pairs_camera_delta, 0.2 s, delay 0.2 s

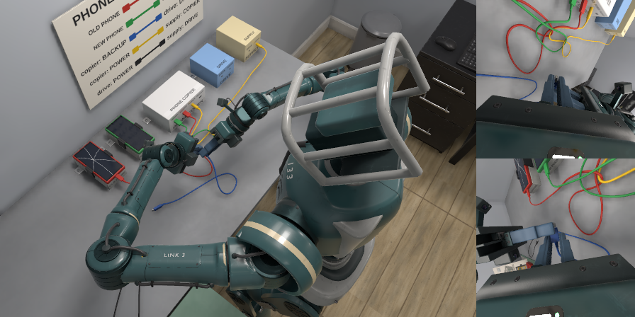R -97 -18 1178, -70 62 36, 39 -10 92, 16. L -123 -26 1178, 38 -11 92, 45 -84 -29, 8. Base. Camera 1122, 5 -52 -85

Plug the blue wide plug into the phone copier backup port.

R: position x=+0 y=+0 z=+0 rotation rx=+0.0 ry=-0.1 rz=+0.0 grip=-16 | L: position x=+0 y=+0 z=+0 grip=+13 | base forward=+0 left=+0 turn_left=+0.0
